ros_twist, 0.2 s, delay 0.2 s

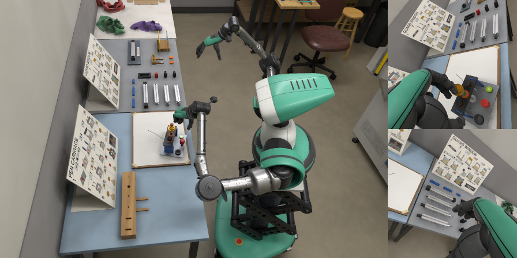R 404 -459 328, 0 1 -100, 100 0 0, 96, tips 15 -12 123, 21 106 124, 4 106 125, -13 107 122, -28 104 102. L 475 -45 218, 0 -1 -100, -77 63 -1, 40, tips 15 -19 124, 24 -74 126, 6 -75 125, -10 -40 66, -22 -39 59. Base. Camera 380 971 1286, 3 -68 -73, -99 -12 6

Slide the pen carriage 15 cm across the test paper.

right_twist: {linear: {x: 0.000, y: 0.000, z: 0.000}, angular: {x: 0.00, y: 0.00, z: 0.00}}
right_gripper: {position: 0.096}
right_thumb: {thumb_x: 0.000, thumb_y: 0.000, thumb_z: 0.000}
right_index: {index_x: 0.000, index_y: 0.000, index_z: 0.000}
right_middle: {middle_x: 0.000, middle_y: 0.000, middle_z: 0.000}
right_ring: {ring_x: 0.000, ring_y: 0.000, ring_z: 0.000}
right_little: {little_x: 0.000, little_y: 0.000, little_z: 0.000}
left_twist: {linear: {x: -0.001, y: -0.017, z: -0.045}, angular: {x: -0.13, y: -0.11, z: -0.09}}
left_gripper: {position: 0.040}
left_thumb: {thumb_x: 0.000, thumb_y: 0.000, thumb_z: 0.000}
left_index: {index_x: 0.000, index_y: 0.000, index_z: 0.000}
left_middle: {middle_x: 0.000, middle_y: 0.000, middle_z: 0.000}
left_ring: {ring_x: 0.000, ring_y: 0.000, ring_z: 0.000}
left_little: {little_x: 0.000, little_y: 0.000, little_z: 0.000}
cmd_vel: {linear: {x: 0.000, y: 0.000}, angular: {z: 0.00}}
